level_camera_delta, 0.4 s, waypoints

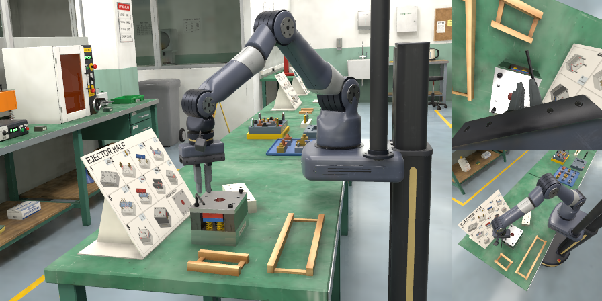R -76 372 1294, -1 100 4, -95 1 -32, 13. Base. Camera 531, -1 21 98, 100 5 0

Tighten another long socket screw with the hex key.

R479503519501500500507 B500499500
